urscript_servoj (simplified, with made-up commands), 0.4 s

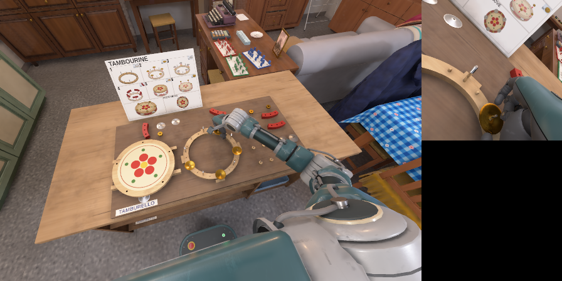R joints 25 42 -41 96 30 -56 29, 561 -184 27, 0 0 -100, 99 17 0, 30, tips 16 16 108, 16 78 109, 7 44 71, -10 40 64, -21 39 57. Torso joints 773. Base. Camera 120 -23 681, 52 -14 -84, -27 -96 0
servoj([0.4366, 0.7260, -0.7231, 1.6692, 0.5190, -0.9742, 0.5144])
rq_move(175)
set_thumb([0.016, 0.016, 0.108])
set_index([0.016, 0.078, 0.109])
set_middle([0.007, 0.044, 0.071])
set_ring([-0.010, 0.040, 0.064])
set_little([-0.021, 0.039, 0.057])
set_torso([0.773])
set_base([0.000, 0.000, 0.0000])

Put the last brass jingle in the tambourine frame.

servoj([0.4597, 0.7640, -0.7001, 1.7483, 0.5590, -1.0479, 0.5219])
rq_move(167)
set_thumb([0.015, 0.014, 0.109])
set_index([0.016, 0.080, 0.110])
set_middle([0.007, 0.043, 0.074])
set_ring([-0.010, 0.040, 0.066])
set_little([-0.021, 0.039, 0.059])
